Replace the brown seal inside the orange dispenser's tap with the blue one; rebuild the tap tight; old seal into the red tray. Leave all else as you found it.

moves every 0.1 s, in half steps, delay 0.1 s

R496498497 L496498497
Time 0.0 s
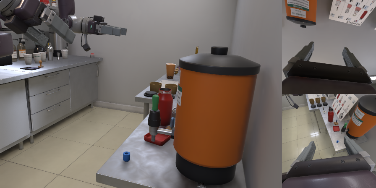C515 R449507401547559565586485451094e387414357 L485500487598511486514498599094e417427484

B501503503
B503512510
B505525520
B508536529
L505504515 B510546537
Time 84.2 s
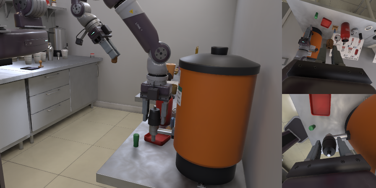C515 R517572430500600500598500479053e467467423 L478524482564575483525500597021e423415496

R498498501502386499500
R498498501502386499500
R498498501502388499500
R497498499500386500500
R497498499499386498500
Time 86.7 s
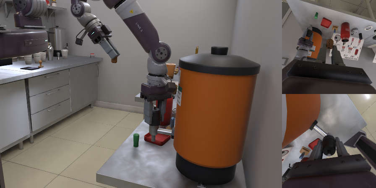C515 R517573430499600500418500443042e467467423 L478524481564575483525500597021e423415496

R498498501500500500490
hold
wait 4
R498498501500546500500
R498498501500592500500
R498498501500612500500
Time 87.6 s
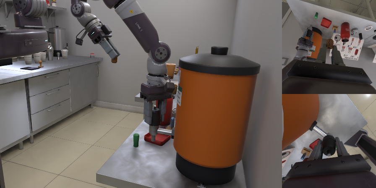C515 R517573430500600500411500454042e467467423 L478524481564575483525500597021e423415496

R498498501500614500500
R498498501498614501500
R498498501498614501500
R496498502500614500500
R496498502500614500500
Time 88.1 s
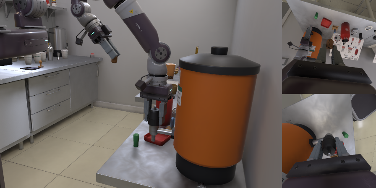C515 R517573430500600500415500553042e467467424 L478524481564575483525500597021e423415496

R496498502501612502500
R496498502501614502500
R496498502499614503500
R496498502501614502500
R496498502500614500500
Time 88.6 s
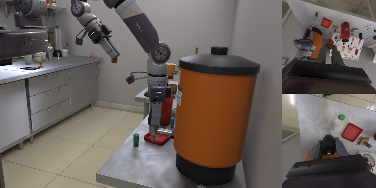C515 R517573429500600500504500600042e467467423 L478524481564575483525500597021e423415496

R496498502498614501500
R496498502501612502500
R497498504501612502500
R497498504499614503500
R497498504499614503500
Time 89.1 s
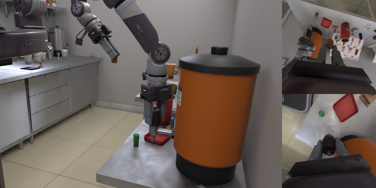C515 R517573429500600501588499547042e467467423 L478524481564575483525500597021e423415496

R497498504499614503500
R497498504499614503500
R497498504499614503500
R497498504501606502511
R497498504501568502500
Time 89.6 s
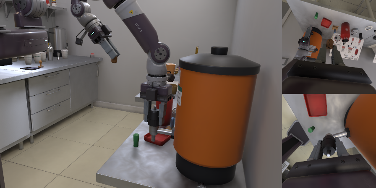C515 R517573429500600500585500448042e467467423 L478524481564575483525500597021e423415496

R499498503501526502500
hold
R498498501500492500500
R497498499502456499500
R497498499502418499500
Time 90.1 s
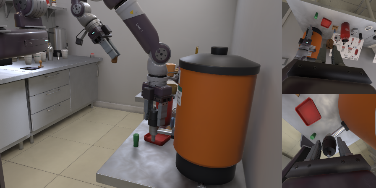C515 R517573430500600500567501426053e468467424 L478524482564575483525500597021e423415496

R498496501499398498500
R498496501499394498500
R498498501502394499500
R497498499502394499500
R497498499500394500500
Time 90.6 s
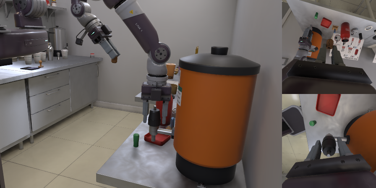C515 R517573430500600500600500503053e467467423 L478524482564575483525500597021e423415496

R498498501500394500500
R496498502500394500500
R498498501502394499500
R498498501502394499500
R497498499500394500500
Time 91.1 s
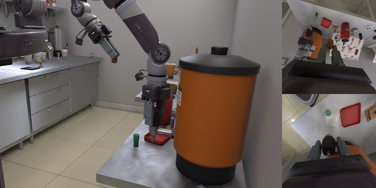C515 R517573430500600501553499585053e467467423 L478524482564575483525500597021e423415496

R497498499500394500500
R498498501500394500500
R498498501501394497500
R498498501501394497500
R497498499500394500500
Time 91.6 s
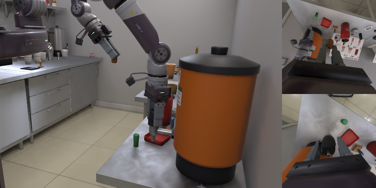C515 R517573430500600501460499591053e467467423 L478524482564575483525500597021e423415496

R497498499500394500500
R498498501500394500500
R498498501500402500500
R498498501500438500500
R497496499501476497500
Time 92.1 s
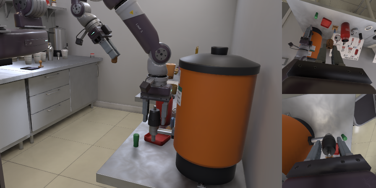C515 R517573430499600500402499520053e468468424 L478524482564575483525500597021e423415496

hold
R497498499500502500460
R498500501500502500460
R498498501500500500460
R498498501500500500490
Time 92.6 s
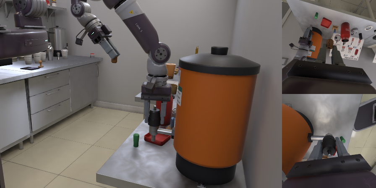C515 R517573430500600501400500510042e467467423 L478524481564575483525500597021e423415496

R498498501500500500490
R498498501500500500490
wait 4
R498498501500546500500
R498498501500592500500
R496498502498610501500
R496498502498610501500
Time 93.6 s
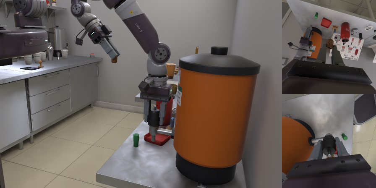C515 R517573430500600501409500541042e467467423 L478524481564575483525500597021e423415496

R496498502500610500500
R496498502500610500500
R496498502501612502500
R496498502501612502500
R496498502500612500500
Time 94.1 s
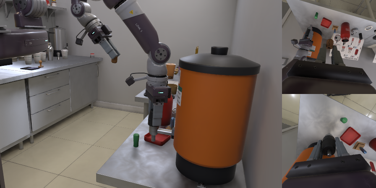C515 R517573429500600500487500599042e467467423 L478524481564575483525500597021e423415496

R496498502500610500500
R496498502501610502500
R496498502501606502500
R497498504499582503500
R497498504498556501500
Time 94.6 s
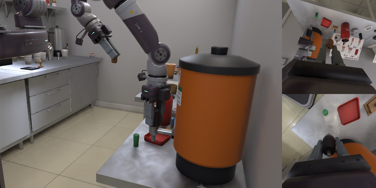C515 R517573429500600501577499564042e467467423 L478524481564575483525500597021e423415496

R497498504500542500500
R497498504501540502500
R497498504501540502500
R497498504500538500500
R497498504498538501500
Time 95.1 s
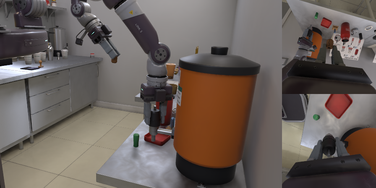C515 R517573429500600501597499526042e467467423 L478524481564575483526500597021e423415496

R497498504499540503500
R497498504501540502500
R497498504500538500500
R498498501500530500500
R498498501500520500500
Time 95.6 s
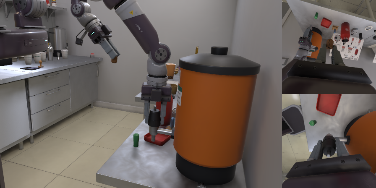C515 R517573430500600500600500491042e468467424 L478524481564575483525500597021e423415496

R496498502500516500500
R498498501500498500500
hold
hold
hold
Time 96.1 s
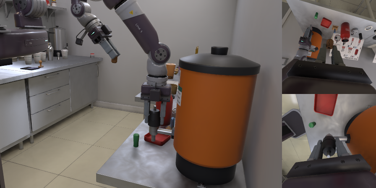C515 R517573430500600500599500485042e468467424 L478524482564575483525500597021e423415496

hold
R497498499500512500500
R497498499500522500500
R497498499500520500500
hold
hold
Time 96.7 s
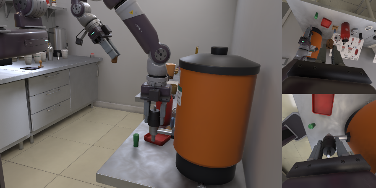C515 R517573430500600500597500477042e468467423 L478524481564575483525500597021e423415496

R498498501500506500514
hold
hold
hold
R497498499500494500500
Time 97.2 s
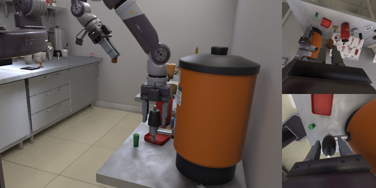C515 R517573430500600500597500475056e468467423 L478524482564575483525500597021e423415496

R496496500500456500500
R496496500500418500500
R497494499500396500500
R497494499500392500500
R498494501500394500500
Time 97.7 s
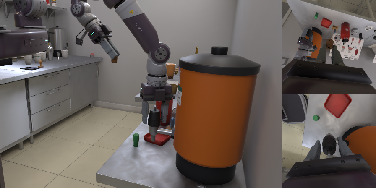C515 R517573429500600500594500534056e467467423 L478524482564575483525500597021e423415496

R496496502500394500500
R498496501500394500500
R497494499500394500500
R497494499501394502500
R496494500502400499500
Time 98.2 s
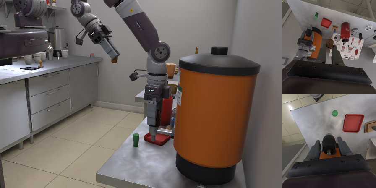C515 R517572429500600500524500597056e467466424 L478524482564575483525500597021e423415496

R484490499501436488500
R467486496501476478500
R449482495503496468500
R438484496506500460500
R437494507508498456500
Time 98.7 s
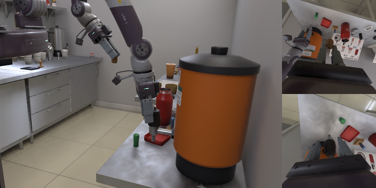C515 R509569429518598502485500599056e463456423 L478524481564575483526500597021e423415496

R444506522508494456500
R453522535508490456500
R458532542508486456492
R460536543510486456500
R464536541512486459500
